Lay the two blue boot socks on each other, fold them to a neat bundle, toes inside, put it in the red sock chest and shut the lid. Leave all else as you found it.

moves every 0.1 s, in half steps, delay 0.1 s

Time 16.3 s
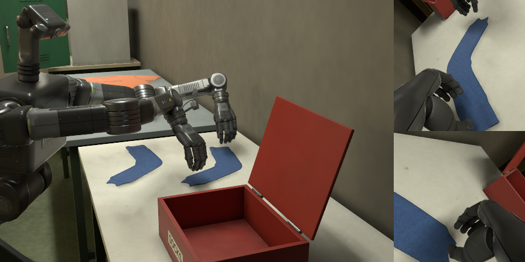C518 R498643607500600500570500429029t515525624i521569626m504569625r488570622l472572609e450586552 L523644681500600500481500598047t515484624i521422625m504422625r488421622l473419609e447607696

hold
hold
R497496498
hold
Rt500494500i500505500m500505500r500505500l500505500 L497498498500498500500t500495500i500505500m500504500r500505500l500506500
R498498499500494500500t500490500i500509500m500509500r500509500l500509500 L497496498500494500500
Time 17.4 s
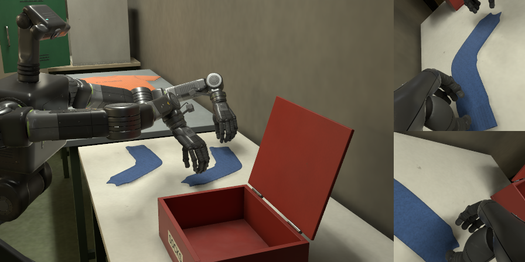C518 R498644608500600500583500445047t515516624i521578626m504578625r488578622l472581609e450588547 L523644682500600500461500592031t515476624i521431625m504430625r488430622l472429609e442612701

R499498502500458500500e502508468 L497496501500460500500t500499500i500501500
R499498502500458500500e500520467 L498496503500460500500t501493499i500504500m500501500
R499498502500460500500 L498498503500460500500t501485496i500508498m500504499
R499498502501460498500 L498498503500458500500t500503501i500498501m500500501
R499498502501460498500 L497498501500458500500i500495501m500499501
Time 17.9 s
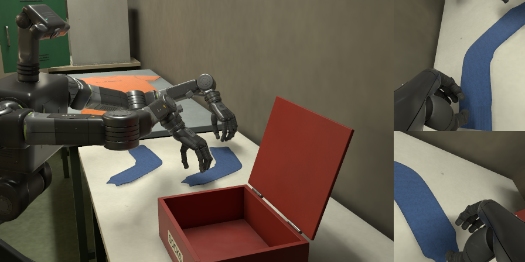C518 R499644609500600499597500476047t515516624i521578626m504578625r488578622l472581609e450591538 L523644683499600500432499574014t516464622i521437624m504433625r488430622l472429609e435616707

R499498502500460500500 L497496501500458500500
R499498502500460500500 L497496501499460497500
R499496502502458501500 L498496503501460498500
R500498500502460501500 L498498503500460500500
R499498502500458500500 L498498503500458500500
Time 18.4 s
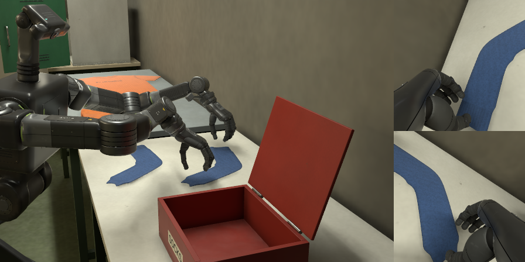C518 R499644609500600500599500511047t515516624i521578626m504578625r488578622l472581609e449591531 L523644684500600500411500546029t515475625i521431626m504431626r488430622l472429609e430618711

R499498502501460498500 L498498503500460500500
R501496503501460498500 L497496501500460500500
R499498502502460501500 L497496501500460500500
R499498502500460500500 L497498501500458500500
R499498502500460500500e496500483 L498496503500458500500e500498500
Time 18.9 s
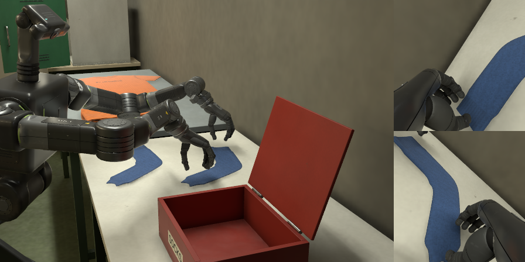C518 R499644610500600500590500543047t515516624i521578626m504578625r488578622l472581609e448593525 L523644685500600500401500513029t515475625i521431626m504431626r488430622l472429609e428619712

R499496502500460500500 L498496503500460500500
R499496502502462501500 L498496503500464500500
R499498502503470499500 L497498501500470500500
R500498500501478498500 L498498499502478501500
R498498499500488500500 L498496499502488501500
